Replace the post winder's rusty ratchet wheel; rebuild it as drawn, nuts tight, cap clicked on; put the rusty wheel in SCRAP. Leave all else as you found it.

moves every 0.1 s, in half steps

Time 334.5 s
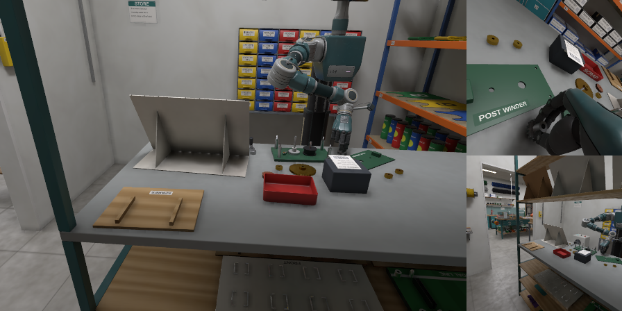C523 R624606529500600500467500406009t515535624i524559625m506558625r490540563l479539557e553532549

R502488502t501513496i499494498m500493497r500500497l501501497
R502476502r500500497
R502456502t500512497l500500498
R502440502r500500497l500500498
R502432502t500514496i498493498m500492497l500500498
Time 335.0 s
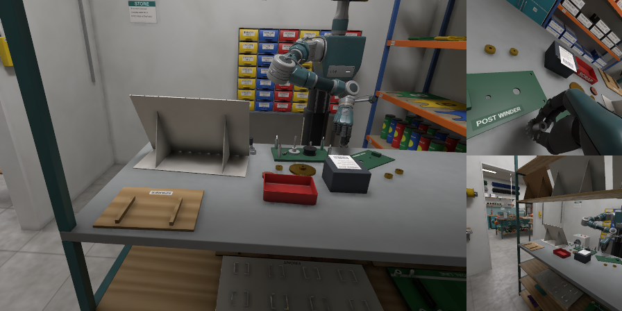C523 R624596529501600499467500406009t515535625i524559625m506558625r491540559l479540554e552528548

R498430502t501516494i498492497m500491496r500501497l500501498
R488432499t501517494m499490496l500501498
R474438497m499490495
R452450491r499501499l500501499
R429462486l500501499
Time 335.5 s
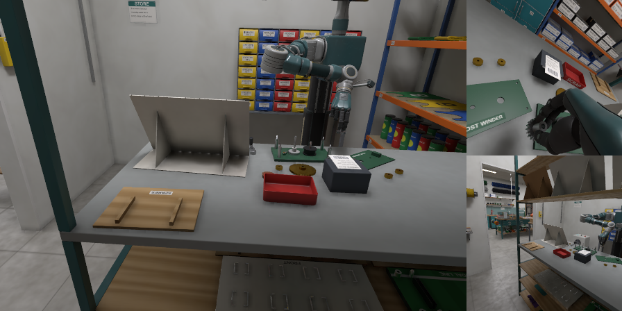C523 R616581527500600500467500406008t515535625i524559625m506557625r490541557l478542552e545518551

R407480483
R397492481r500502499e410476583
R395498480
R395498480
R395500481
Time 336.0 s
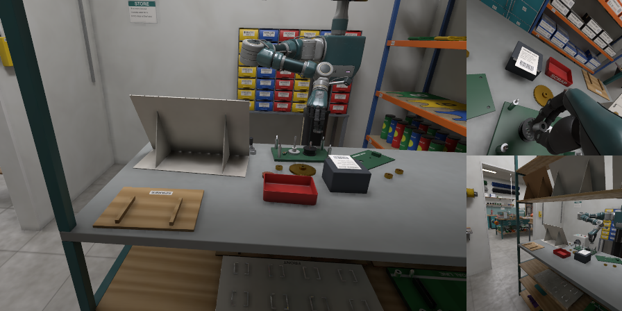C523 R589579521500600500467500406008t515535625i524559625m506557625r490543556l478542551e523513572

R395498480
R407498483
R423498484
R450504489
R476508497
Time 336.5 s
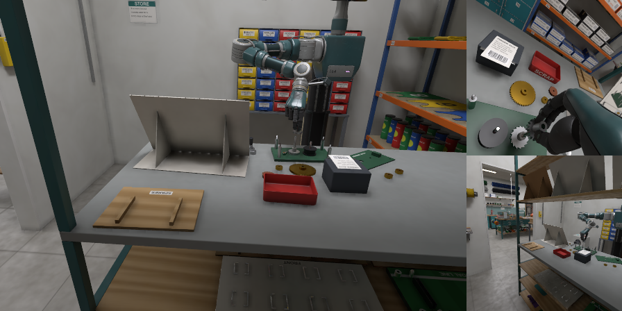C523 R569580517501600500467500406008t515535625i524559625m506557625r490543556l478542551e513512591

R492506502
R500502502
hold
hold
R504502502500500504500
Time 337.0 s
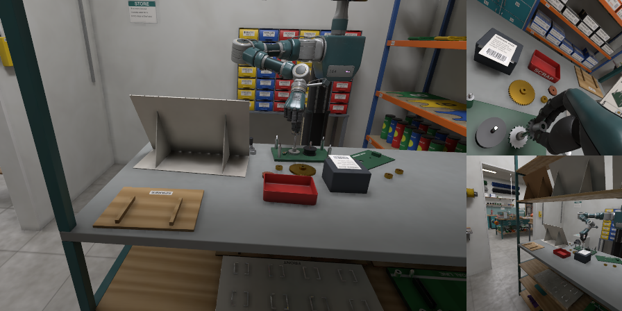C523 R568581517500600500467500406008t515535625i524559625m506557625r490543556l478542551e513512592

R506506504502500506500
R506510504502500506500t500516494m500490495
R504512504
R502512502
R502508502
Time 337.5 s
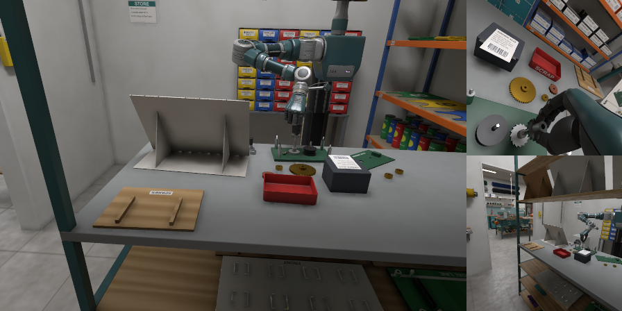C523 R569584517497600501467500406008t515535624i524558625m507557625r490543556l478542551e514513589

hold
R504500502
hold
hold
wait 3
R504500504
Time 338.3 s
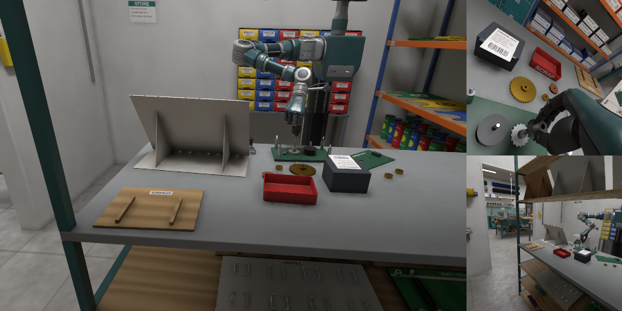C523 R569584517497600501467500406008t515535624i524558625m507557625r490543556l478542551e514513589

hold
hold
R504498502i498493498m499489494
hold
R504502502
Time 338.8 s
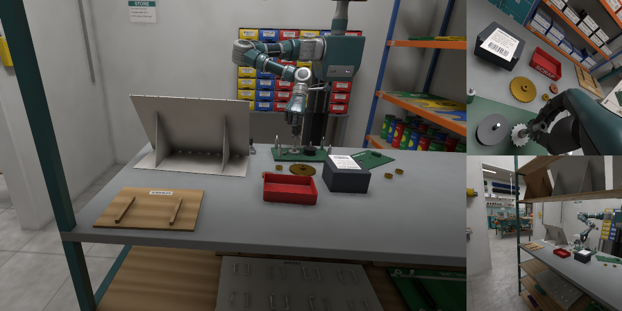C523 R569584517497600501467499406009t515535624i524559625m507558625r490543556l478542551e514513589

R504508502
R504520502
R504532502
R504538502e502504492
R504538502
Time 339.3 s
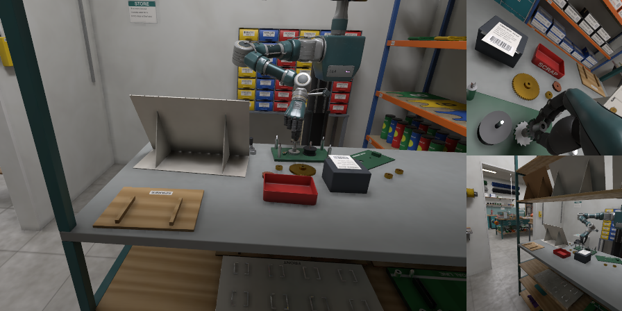C523 R569590517497600501467500406009t515535624i524559625m507558625r490543556l478542551e515515587

R504530502
R504522502
R504512502t500508498i499496499m499494497
Rt501500500i500499500m500499500
Rt500499500i500501500m500501500
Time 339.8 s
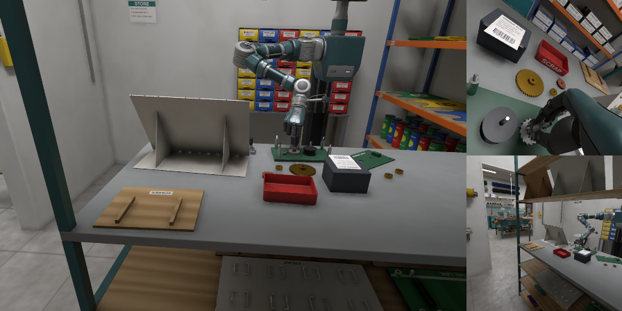C523 R569596517497600501467500406010t515534625i524559626m507558625r490543556l478542551e515516586

Rt500498500i500502500m500502500
Rt500498500i500502500
Rt500497500i500503500m500502500
Rt500493500i500508500m500509500r500498504l501498502
Rt500490500i500510500m500514499l500499503
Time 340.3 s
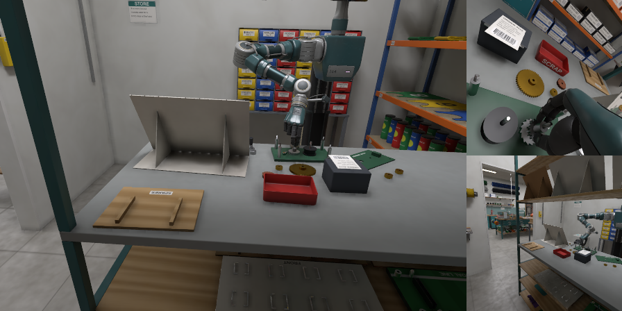C523 R569596517497600501467500406019t515530625i524564626m507563626r490543557l478542551e515516586

Rm500511499r500498507l501498506
Rm500504500l500499504
hold
Rr500500502l500500502
Rm500499500r500500502
Rr500500502
Rr500500502l500500501
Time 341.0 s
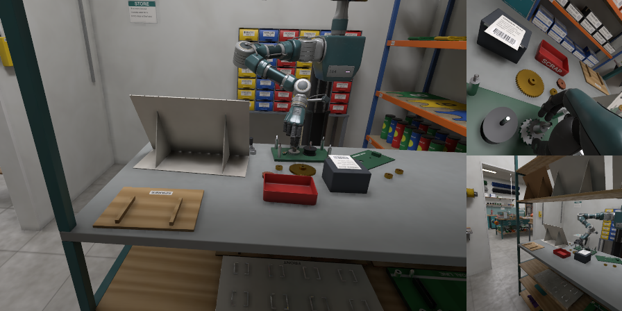C523 R569596517497600501467500406035t514522625i524572626m507572625r490540565l478540558e515516586

hold
hold
R502492502l501499501
R502482502
R502468502
R502456502
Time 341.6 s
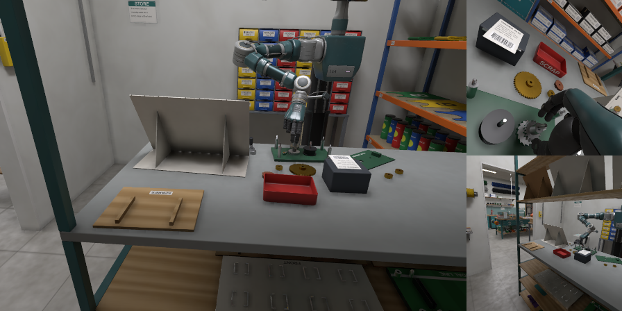C523 R569591517497600500466499406035t514522625i524572626m507572625r490540566l479539560e515515587

R502448502
R502450504
R502462502
R504476500t501498500i500502500m500502500
R502488492500502500500i500503500
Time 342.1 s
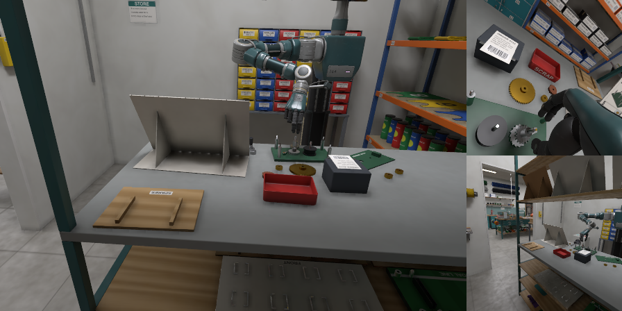C523 R569582517497600500467499406037t515521625i524573626m507573625r490540566l479539560e514513589

R503496480
R504498458500504500500t500499500
R505498438498508498500
R504498416498510498500e527494445
R505498404498512498500e535492436
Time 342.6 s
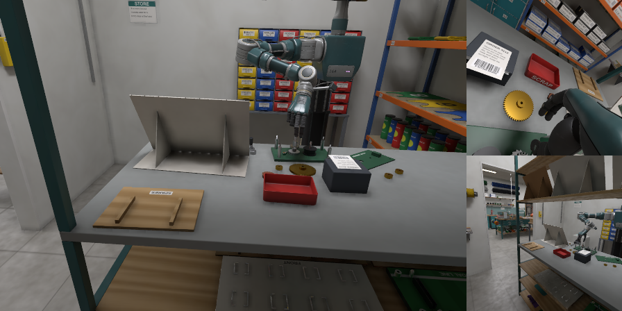C523 R570581502498600500461500408040t515519625i524575626m507574625r490540566l479539560e518512580

R505502400498512498500
R505514406498512498500
R502538430498508498500
R502560456
R501572482498502500500
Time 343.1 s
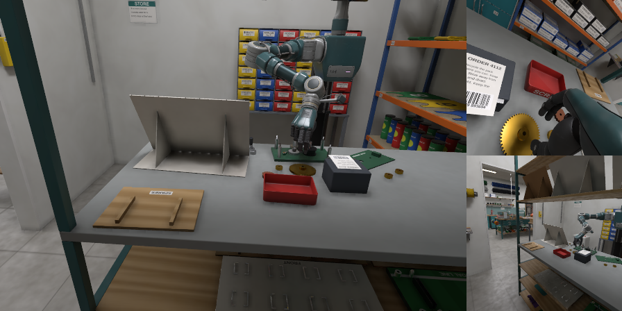C523 R571591482501600500454500411040t515519625i524575626m507574625r490540566l479539560e528515565

R502570498
R502552504
R502532504
R502514502
hold
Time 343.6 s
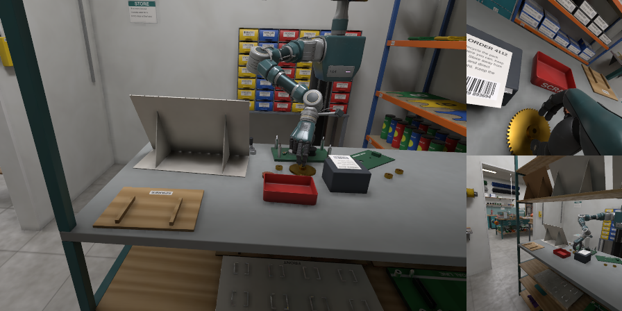C523 R571601482501600500454500411040t515519625i524575626m507574625r490540566l479539560e531520563

hold
hold
R502506502
R502514502
R502522502
R502526502
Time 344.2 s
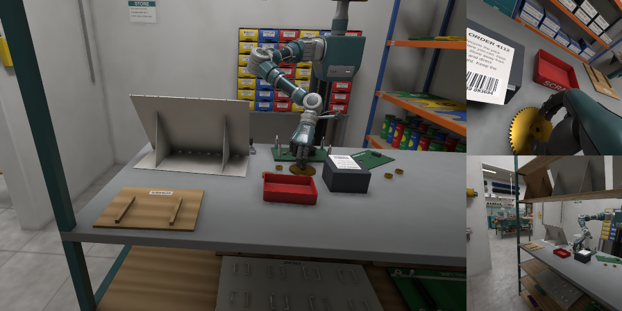C523 R571605482501600500454500411040t515519625i524575626m507574625r490540566l479539560e531522563

R502524502
R502518502
hold
hold
R500502502t500503500i500496500m500497500
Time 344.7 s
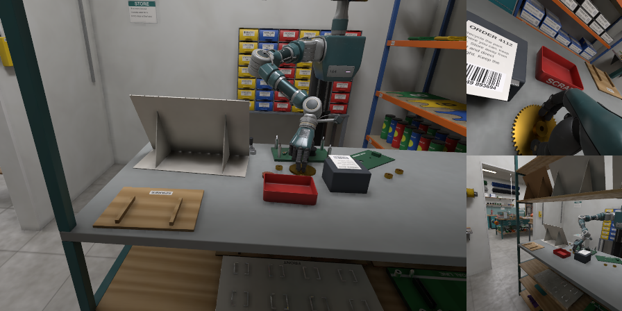C523 R571607482501600500454500411040t515519624i524574626m507574625r490540566l479539560e532523562

R500498502t500506500i500494500m500495500
Ri500494500m500495500
Rt500505500i500494500m500495500
Rt500505500i500494500m500495500
Rt500505500i500494500m500495500
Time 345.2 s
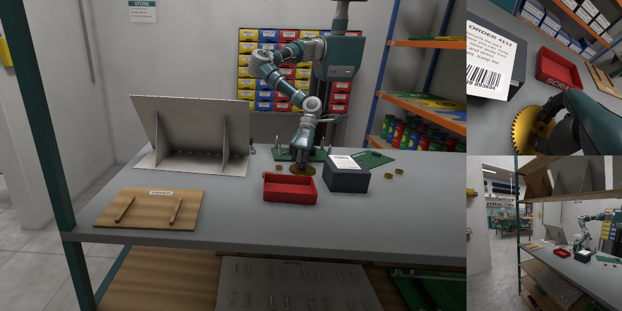C523 R571607482501600500454500411025t515526625i524565626m507566625r490540566l479539560e532523562

Rt500505500i500494500m500495500
Rt500506500i500494500m500495500
Rt500500499i500498500m500495500
R502500502t500506499i499496499m499498499
Rt501514496i498493497m499495497r500500497l500501498
Rt502523493i498489496m499492496l500500497
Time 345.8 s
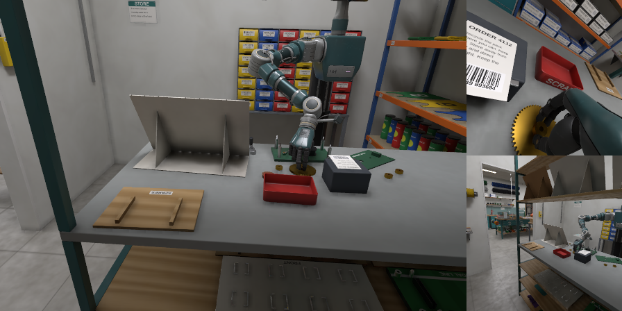C523 R571607482501600500454500411018t515528625i524561626m506562625r490540565l479539559e532523562

Rt503524492i498488496m500491496r500500497l501500497
Ri498488496m500491496r500500497l501500497
Rm500490496r500500497
R502492502r500500497l500500498
R502486502r500500497l500500498
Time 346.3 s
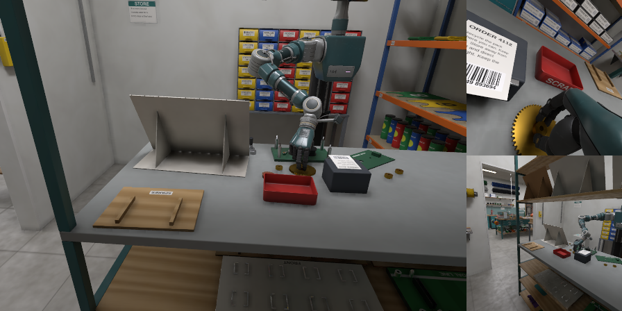C523 R571607482500600500454500411017t515530624i524560626m506562625r490540561l479539555e532523562

R502476500
R504468500r500501497l500501498
R504458502
R502448504
R502440502r499501499l500501499e490472507
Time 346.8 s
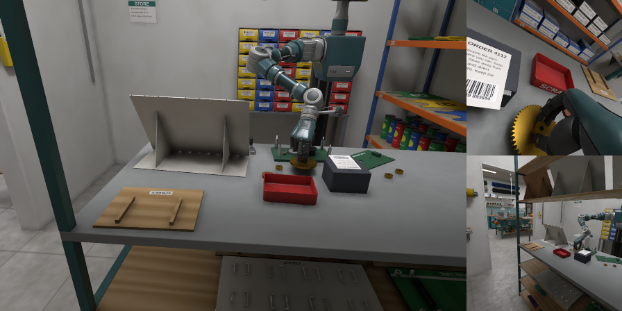C523 R571598482501600500454500411017t515530624i524561626m506562625r491541557l479540552e530520564

R502442502e492472506
R506444506e494474504
R507446510i497488496r500501499l500501499
R511448523
R514454535
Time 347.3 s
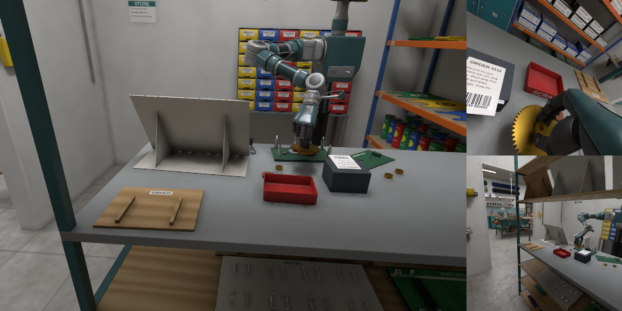C523 R572585485500600499454500411017t515530624i524561626m506562625r490542556l478542551e528513566

R525468555
R534480572
R542490586
R541494592
R541498592
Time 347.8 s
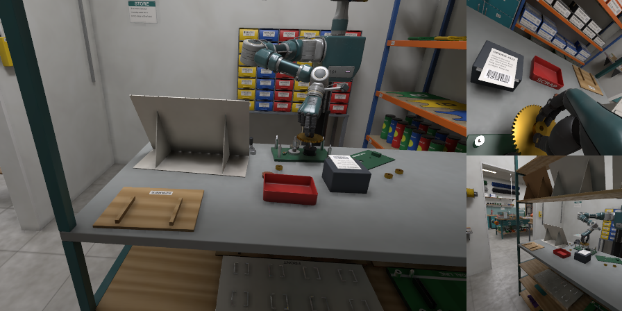C523 R580582505500600499454499411017t515530624i524561626m506562625r490542556l478542551e524513571

R538500584
R529512562
R520524539
R511526519
R506518508t501521493i498487495
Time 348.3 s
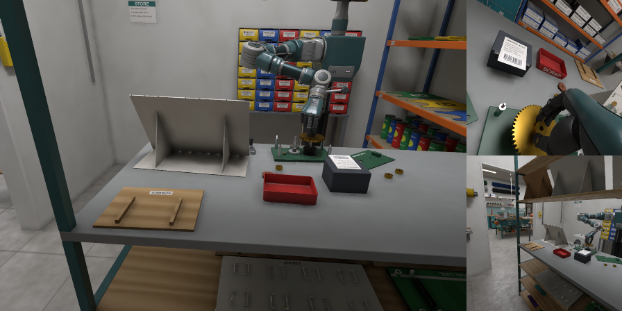C523 R586587517500600499454500411017t515530624i524561626m506562625r490542556l478542551e523515572

R502508502
hold
hold
hold
R502500504498498502500
R502504504498496502500
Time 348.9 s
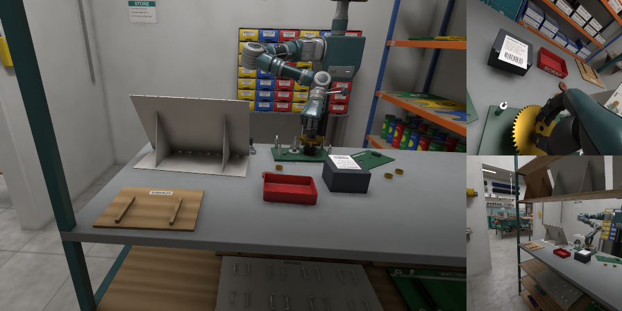C523 R585588517500600499454499411016t514530624i524560626m506562625r490542556l478542551e523516572

R502508504498496502500
R502508502
R504508502
R502506502e502496498
hold
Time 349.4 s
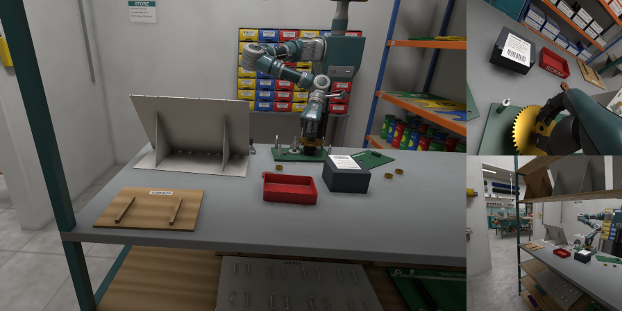C523 R586591517499600498456498410016t514530624i524560626m506562625r490542556l478542551e524517571

Rt503522493
hold
hold
hold
hold
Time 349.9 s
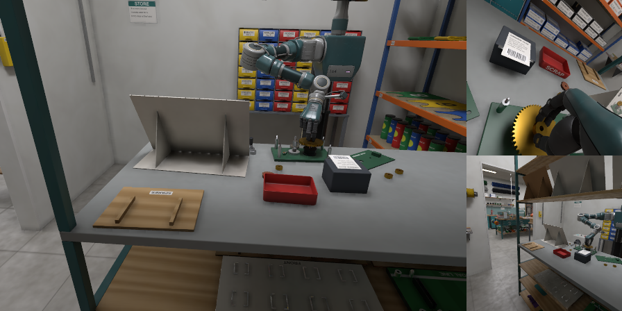C523 R585591517499600498456498410016t514530624i524560626m506562625r490542556l478542551e524517571

hold
hold
R502502502
R502510502
R502516502
R502518502
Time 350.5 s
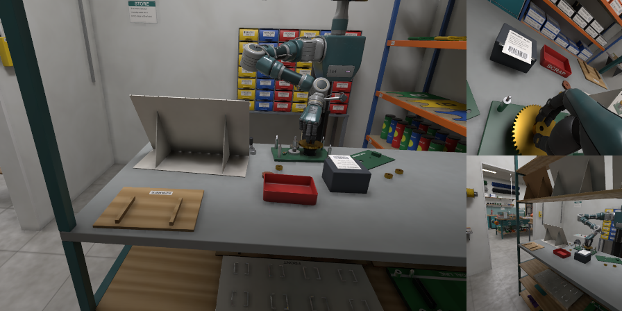C523 R585594517499600498456498410016t514530624i524560626m506562625r490542556l478542551e524518571

R502516502
R502512502
R502504502
hold
hold
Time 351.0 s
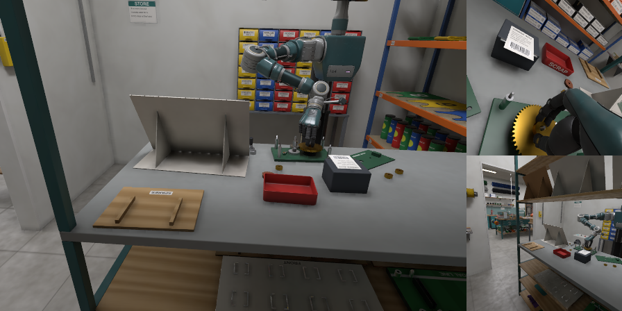C523 R585597517499600498456498410016t514530624i524560626m506562625r490542556l478542551e525519571

R502498502t503516495i498491497m500492496
Rt501506499i499497499m500497499
Rt500499500i500501500m500501500
Rt500499500i500501500m500501500
Rt500499500i500502500m500502500
Rt500498500i500502500m500502500
Rt500495500i500507500m500506500r500499501l500499501
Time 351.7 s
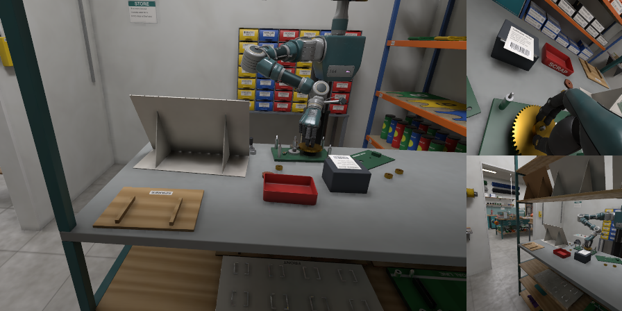C523 R585597517499600498456498410022t514527625i525563626m506565626r490542556l478542551e525519570

Rt500490499i499512499m500511499r500497503
Rt500493500m500509500r500498506l501498505
Ri499506500m500505500l501499504
Rt501500500
Rr500500502l500499504
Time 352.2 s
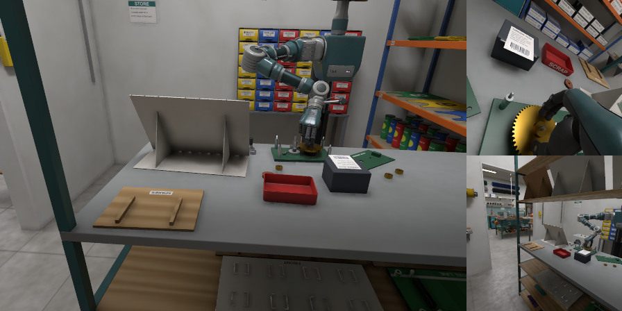C523 R585597517499600498456498410041t514519625i524575626m506574625r490540562l479540555e525519570

Rr500500502l500499504
Rr500500502l501499503
Rr500500502
Rr500500502l500500501
hold
R502498502
R502488502
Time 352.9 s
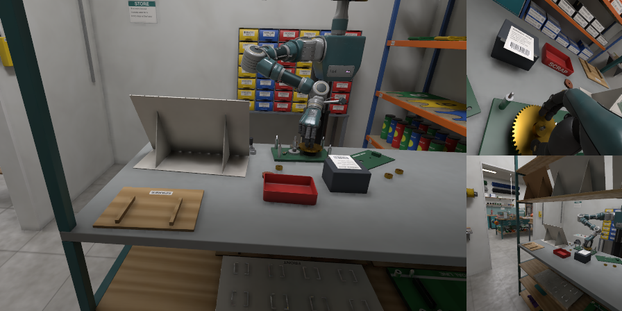C523 R585597517499600498456498410040t515519624i524575626m506574625r490540566l478539560e525519571

R502476502
R506454502
R514440503500502500500t500502500i500497500m500498500
R542444504500508500500t500505499i500496499m500497499l501500499
R574460506500514500500t500502500i500498500m500498500l501500500
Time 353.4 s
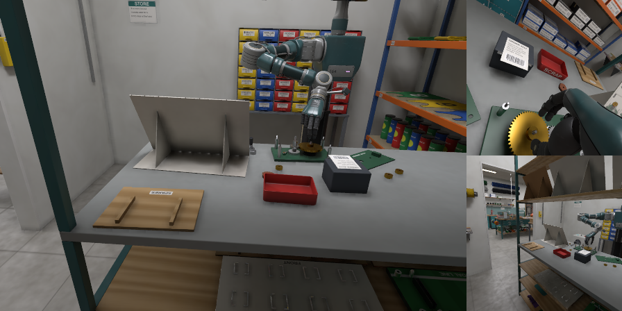C523 R588586517500600498453498412037t515521624i524572625m506573625r490540566l478539560e525516569

R598480505500520500500t500506499i500497499m500497499l500500499
R606492506500522500500t500499500i500501500m500500501l500501500e595512413
R608500508502522500500m500501500e602516419
R608498508502522498500t500497501e608502428
R610500508500522498500e620480432
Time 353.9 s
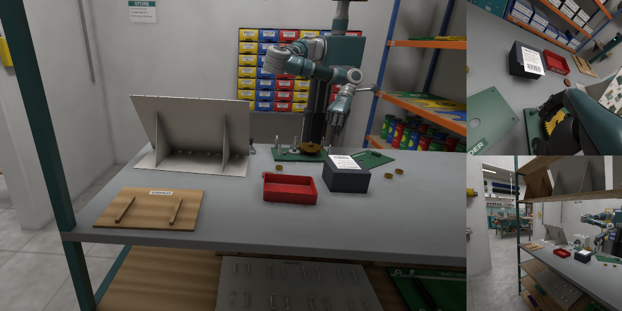C523 R615583518500600499438499422035t515522624i524572625m506572625r490540566l479540559e550518548

R610498508500522500500l500499500e631458439
R610498508500522500500e635452451
R608496506500522498500
R606496506500522498500
R602506507502522500500
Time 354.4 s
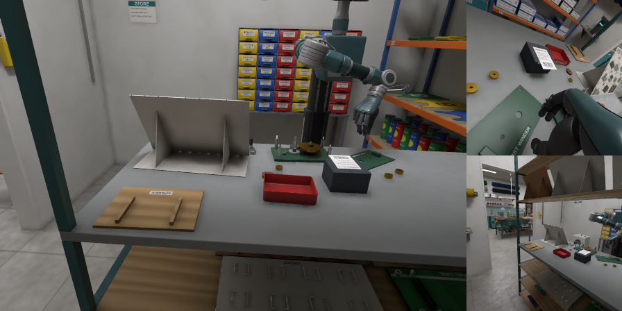C523 R643583520500600499423499436036t515521625i524572625m506573625r490540566l478539559e583512537

R590524507500518500500e610486496
R572546506500514498500
R540558502
R514566503
R500552500
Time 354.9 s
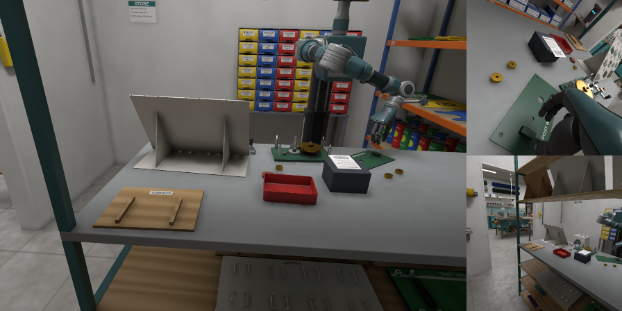C523 R658595520500600500417500445036t515521625i524572625m506573625r490540566l478539559e603516537

R498534502
R500514502
hold
R502500502
hold
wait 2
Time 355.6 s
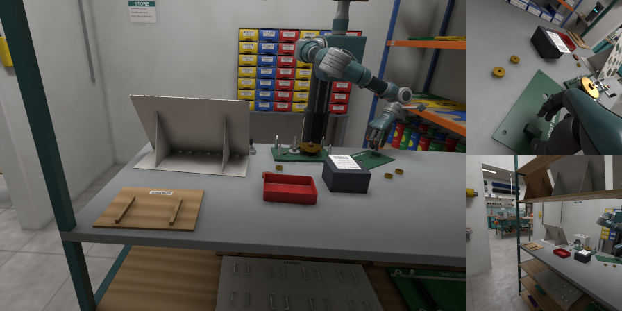C523 R658600520501600500417500444036t515521625i524572625m506573625r490540566l478539559e603519537

R500506502
R500516502500500502500
R502528502498500502500e508530504
R504534504498500502500t500504500i500498500m500498500e500550508
R502530504t500506500i500496500m500496500e498550508
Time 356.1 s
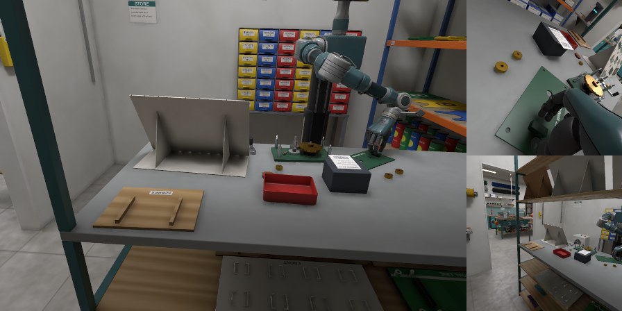C523 R658606521499600499417499444033t515523625i523571625m506572625r490540566l478539559e604525538

R500522502500500502500m500496500e500532506
R500512502t500505500i500496500m500496500e500518504
Rt500505500i500496500m500496500e500508502
Ri500496500m500496500
Rt499505500i500496500m500496500
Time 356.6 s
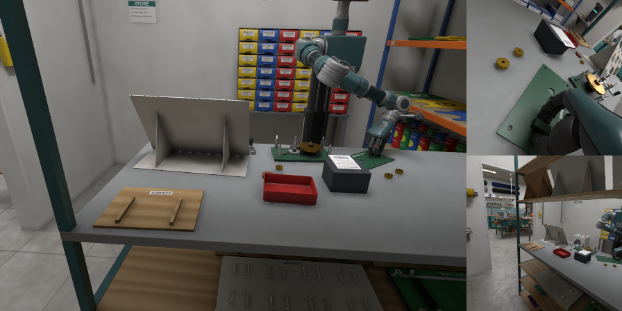C523 R658608521499600499417499444020t516530625i524565625m506565625r490540566l478539559e603529539

Rt499505499i500496500m500496500
Rt500505499i500496500m500496500
Rt500505500i500496500m500495500
Rt500499500i500501500m500499500
Rt501512496i499495498m500495497r500500499l500501499
Rt503524490i498488496m499489495r500500497l501500497
